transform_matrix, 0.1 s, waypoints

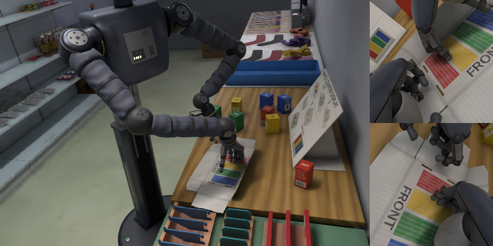R 406 119 34, 2 -26 -97, -29 92 -25, 93, tips 15 -7 124, 21 101 125, 4 100 126, -13 102 122, -28 101 104. L 302 207 36, 0 0 -100, -98 -20 0, 29, tips 16 -16 107, 16 -78 108, 6 -43 75, -10 -40 66, -21 -39 59. Base. Camera 1106 -624 825, -68 54 -49, 67 74 -12
right matrix: -0.957 -0.290 0.020 0.406 -0.286 0.923 -0.256 0.119 0.056 -0.251 -0.966 0.034; gripper: 0.093; thumb: 0.015 -0.007 0.124; index: 0.021 0.101 0.125; middle: 0.004 0.100 0.126; ring: -0.013 0.102 0.122; little: -0.028 0.101 0.104
left matrix: 0.199 -0.980 -0.004 0.302 -0.980 -0.199 0.000 0.207 -0.001 0.004 -1.000 0.036; gripper: 0.029; thumb: 0.016 -0.016 0.107; index: 0.016 -0.078 0.108; middle: 0.006 -0.043 0.075; ring: -0.010 -0.040 0.066; little: -0.021 -0.039 0.059
base: 0.000 0.000 0.000

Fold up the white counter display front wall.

right matrix: -0.957 -0.290 0.022 0.409 -0.286 0.924 -0.255 0.116 0.053 -0.251 -0.967 0.020; thumb: 0.015 -0.007 0.125; index: 0.021 0.102 0.125; middle: 0.004 0.100 0.125
left matrix: 0.242 -0.963 0.117 0.271 -0.970 -0.240 0.028 0.177 0.001 -0.121 -0.993 0.016; little: -0.021 -0.039 0.060
base: 0.000 0.000 0.001
